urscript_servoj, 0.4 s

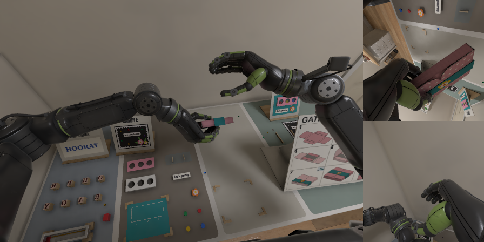R joints 21 57 -6 122 118 -39 19, 412 -144 1202, -8 95 -30, 88 21 43, 60, tips 15 9 124, 21 85 126, 3 84 126, -12 85 121, -28 87 109. L joints 74 22 -79 107 93 -50 -140, 406 -139 1036, 41 -87 -29, 72 12 68, 19, tips 16 -28 124, 21 -63 126, 4 -62 125, -13 -60 121, -28 -59 109. Torso joints 458. Base. Head -7 49. Camera 100 -11 1424, 65 -8 -76, -12 -99 0
servoj([0.3694, 0.9966, -0.1019, 2.1327, 2.0631, -0.6852, 0.3298]) # right
rq_move(95) # right
set_thumb([0.015, 0.009, 0.124]) # right
set_index([0.021, 0.085, 0.126]) # right
set_middle([0.003, 0.084, 0.126]) # right
set_ring([-0.012, 0.085, 0.121]) # right
set_little([-0.028, 0.087, 0.109]) # right
servoj([1.2914, 0.3894, -1.3867, 1.8590, 1.6249, -0.8733, -2.4398]) # left
rq_move(205) # left
set_thumb([0.016, -0.028, 0.124]) # left
set_index([0.021, -0.063, 0.126]) # left
set_middle([0.004, -0.062, 0.125]) # left
set_ring([-0.013, -0.060, 0.121]) # left
set_little([-0.028, -0.059, 0.109]) # left
set_torso([0.458])
set_base([0.000, 0.000, 0.0000])
set_head([-0.1217, 0.8592])

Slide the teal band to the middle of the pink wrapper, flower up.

servoj([0.6831, 1.0731, -0.2897, 2.0926, 1.7100, -0.6983, 0.3372]) # right
set_middle([0.003, 0.084, 0.125]) # right
servoj([1.2972, 0.2548, -1.5381, 1.6931, 1.3010, -0.8427, -2.4691]) # left
rq_move(244) # left
set_thumb([0.014, -0.051, 0.116]) # left
set_index([0.020, -0.047, 0.120]) # left
set_middle([0.005, -0.056, 0.123]) # left
set_ring([-0.012, -0.056, 0.120]) # left
set_base([0.000, 0.000, -0.0002])
